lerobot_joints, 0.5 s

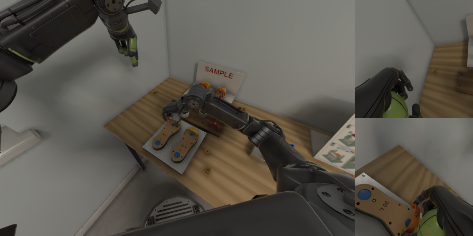R joints 52 33 -52 112 53 -78 16, 469 -60 77, 0 0 -100, 70 71 0, 40, tips 15 10 124, 15 84 126, 6 45 63, -10 42 56, -22 42 51. L joints 107 18 -77 79 71 -92 58, 571 47 331, 0 0 -100, -100 0 0, 16, tips 17 -25 106, 17 -69 107, 6 -44 74, -10 -40 66, -21 -39 59. Torso joints 367. Base. Head -11 49. Camera 100 -16 533, 64 -13 -75, -20 -98 0
{"right_j1.pos": 51.7, "right_j2.pos": 32.6, "right_j3.pos": -51.6, "right_j4.pos": 111.9, "right_j5.pos": 53.4, "right_j6.pos": -78.5, "right_j7.pos": 16.1, "right_grip.pos": 41, "right_thumb_x.pos": 15.3, "right_thumb_y.pos": 9.6, "right_thumb_z.pos": 124.5, "right_index_x.pos": 15.0, "right_index_y.pos": 83.9, "right_index_z.pos": 125.5, "right_middle_x.pos": 6.0, "right_middle_y.pos": 44.9, "right_middle_z.pos": 62.7, "right_ring_x.pos": -10.1, "right_ring_y.pos": 42.0, "right_ring_z.pos": 56.2, "right_little_x.pos": -21.7, "right_little_y.pos": 41.6, "right_little_z.pos": 51.0, "left_j1.pos": 107.4, "left_j2.pos": 18.4, "left_j3.pos": -77.3, "left_j4.pos": 79.2, "left_j5.pos": 70.5, "left_j6.pos": -92.5, "left_j7.pos": 58.0, "left_grip.pos": 17, "left_thumb_x.pos": 17.2, "left_thumb_y.pos": -25.4, "left_thumb_z.pos": 106.0, "left_index_x.pos": 17.0, "left_index_y.pos": -69.0, "left_index_z.pos": 107.2, "left_middle_x.pos": 6.2, "left_middle_y.pos": -43.5, "left_middle_z.pos": 74.4, "left_ring_x.pos": -9.8, "left_ring_y.pos": -40.4, "left_ring_z.pos": 66.1, "left_little_x.pos": -21.4, "left_little_y.pos": -38.8, "left_little_z.pos": 59.5, "t1.pos": 366.6, "forward.pos": 0.0, "left.pos": 0.0, "turn_left.pos": 0.0, "pan.pos": -11.4, "tilt.pos": 48.7}

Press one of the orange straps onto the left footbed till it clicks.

{"right_j1.pos": 50.5, "right_j2.pos": 32.5, "right_j3.pos": -52.1, "right_j4.pos": 111.5, "right_j5.pos": 52.3, "right_j6.pos": -77.3, "right_j7.pos": 15.8, "right_grip.pos": 26, "right_thumb_x.pos": 16.8, "right_thumb_y.pos": 32.2, "right_thumb_z.pos": 121.4, "right_index_x.pos": 16.9, "right_index_y.pos": 61.3, "right_index_z.pos": 122.5, "right_middle_x.pos": 6.0, "right_middle_y.pos": 45.0, "right_middle_z.pos": 62.7, "right_ring_x.pos": -10.6, "right_ring_y.pos": 41.5, "right_ring_z.pos": 56.7, "right_little_x.pos": -21.1, "right_little_y.pos": 40.8, "right_little_z.pos": 51.6, "left_j1.pos": 107.5, "left_j2.pos": 18.4, "left_j3.pos": -77.3, "left_j4.pos": 79.2, "left_j5.pos": 70.6, "left_j6.pos": -92.5, "left_j7.pos": 58.0, "left_grip.pos": 17, "left_thumb_x.pos": 16.5, "left_thumb_y.pos": -25.1, "left_thumb_z.pos": 106.0, "left_index_x.pos": 16.6, "left_index_y.pos": -68.9, "left_index_z.pos": 107.1, "left_middle_x.pos": 6.5, "left_middle_y.pos": -43.5, "left_middle_z.pos": 74.8, "left_ring_x.pos": -9.8, "left_ring_y.pos": -40.4, "left_ring_z.pos": 66.2, "left_little_x.pos": -21.2, "left_little_y.pos": -38.8, "left_little_z.pos": 59.5, "t1.pos": 366.7, "forward.pos": 0.0, "left.pos": 0.1, "turn_left.pos": 0.0, "pan.pos": -11.3, "tilt.pos": 48.7}
